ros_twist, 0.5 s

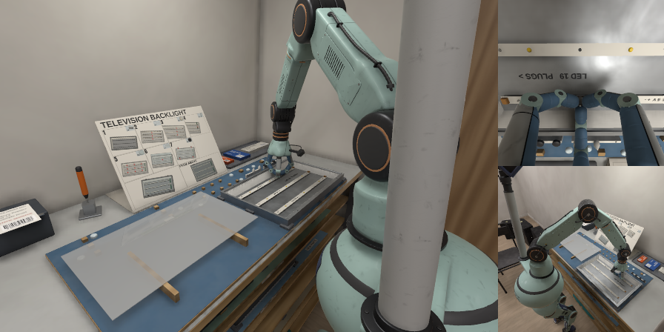R 408 -312 23, 0 0 -100, 51 86 0, 6, tips 0 -12 132, 10 5 132, -9 5 132. Base. Camera -83 498 440, 58 -73 -37, -78 -62 1

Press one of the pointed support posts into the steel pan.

twist: {linear: {x: 0.002, y: 0.001, z: 0.018}, angular: {x: 0.00, y: 0.00, z: 0.00}}
gripper: {position: 0.023}
thumb: {thumb_x: 0.000, thumb_y: -0.030, thumb_z: 0.011}
index: {index_x: 0.037, index_y: 0.019, index_z: 0.017}
middle: {middle_x: -0.038, middle_y: 0.022, middle_z: 0.018}
cmd_vel: {linear: {x: 0.000, y: 0.000}, angular: {z: 0.000}}
